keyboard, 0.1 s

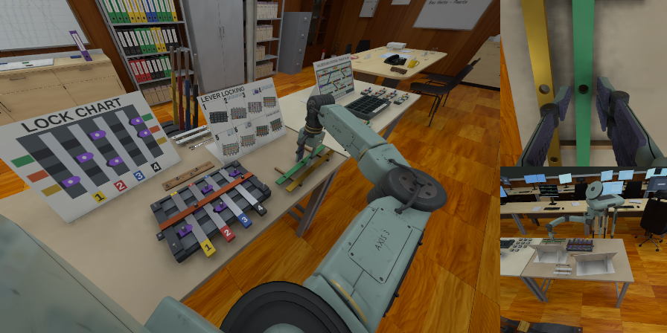R 240 483 560, 0 100 0, -69 0 73, 35. Base. Camera 515, 0 68 73, 100 0 0

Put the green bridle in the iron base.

> x24
